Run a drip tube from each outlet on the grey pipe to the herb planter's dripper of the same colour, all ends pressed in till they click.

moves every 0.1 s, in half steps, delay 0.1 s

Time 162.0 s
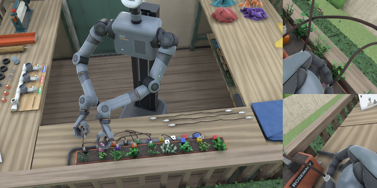C553 R403838425544551427411520460000t517535608i525557609m506545564r486543556e385805556 L433824399444551435417469547000t516465608i524448608m506456567r487459559e508803495

Lm500499498r500499498
hold
L505544503t503485493i499512493m500499498r500499499
L503532502t503488495i500509495
L502520501t502491496i499507496
L500510500t502492497i499506497
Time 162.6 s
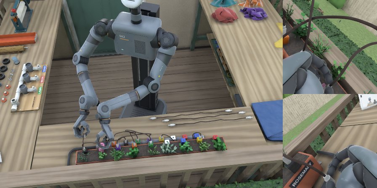C553 R403839425544551427411520460000t517535608i525557609m506545564r486543556e385806556 L433824399444552435417469547000t516465608i524448608m506455563r486457557e508803495

L499504502503498499500t502493497i500505497
L499500502t502494498i500504498
L499498502t502495498
L497496501i500504498m500500501
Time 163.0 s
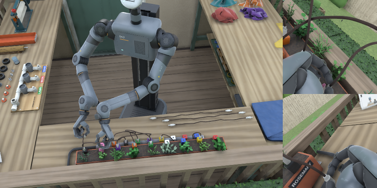C553 R403839424544551427411520460000t517535608i525557609m506545564r486543556e385806556 L433824399445553436417469545000t516465608i524447609m506455563r486457557e507803495

L497494501r500500501
Lm500501502
Lt502496498i500503498m500501502r500501502
hold
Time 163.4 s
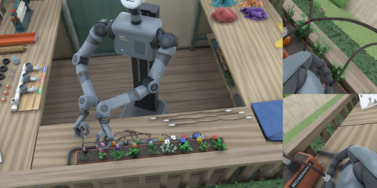C553 R403839424544551427411520460000t517535608i525557609m506545564r486543556e385805556 L433823399445553436417469545000t516465608i524447609m506455564r486457557e507803495

Lm500500502r500501502
Li500503499
L501502503t501500499i500499499m500500503r500501503
L502500504t501504500i500494500m500500506r500501505
L502502504t501507501i501491500m500500506r500500506
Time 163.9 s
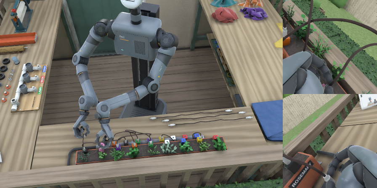C553 R403839424544551427411520460000t517535608i525557609m506545564r486543556e385805556 L433823399445553436417469546000t517464607i525446609m506456568r487459561e507803495

L506504506t500506501i501491501m500500506r500500505
L511504509i500495500
L515502517i500498500
L519504536e528526516
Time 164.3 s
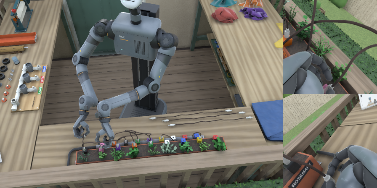C553 R402839424544551427411520460000t517535608i525557609m506545564r486543556e385805556 L434823401445553436417469546007t517470608i525437609m506456575r487459566e508804496

L522508557e536534526
L519512577
R504502501i499491494 L513518594
R519502500 L512522603
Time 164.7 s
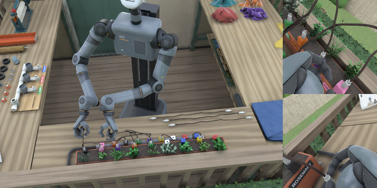C553 R403839424544551427411520460000t517535608i525557609m506545564r486543556e385805556 L438824414445553436417469546008t517471608i525437609m506456575r487459567e515811502

R539502499 L519524603e537538557
R557502497 L542520585e553534551
R568502494 L562516562e563528546
R571500494 L566510538
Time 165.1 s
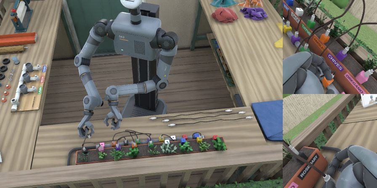C553 R411839424545551427411520460000t517535608i525557609m506545564r486543556e388808555 L445828434445553436417469546008t517471608i525437609m506456575r487459567e523820514

R564500494e525510483 L556506520
R550502497e519508486 L532504506
R533502497e514506490
R517504499e508504495
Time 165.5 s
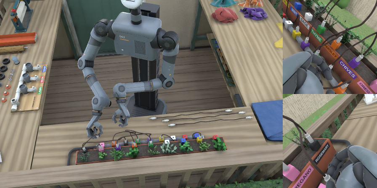C553 R424839423544551427411520460000t517535608i525557609m506545564r486543556e394810551 L454828438445553436417469546008t517471608i525437609m506456575r487459567e534823520

Re503500499
hold
hold
R505502492498500499500
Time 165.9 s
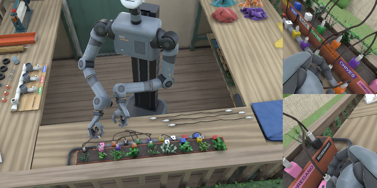C553 R425839422544551427411520460000t517535608i525557609m506545564r486543556e395811551 L454828438445553436417469546008t517471608i525437609m506456575r487459567e533823520

R509502482
R510502478497500498500
R511504476497500498500
R511502476497500498500
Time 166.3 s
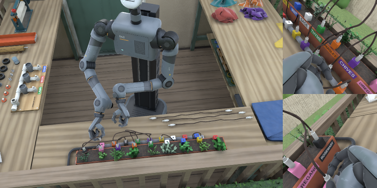C553 R427839419545550426411521460000t517535608i525557609m506545564r486543556e397811549 L454829438445553436417469546008t517471608i525437609m506456575r487459567e533823520

R511502479497500498500
R508508484
R505510489498500499500
R503508495
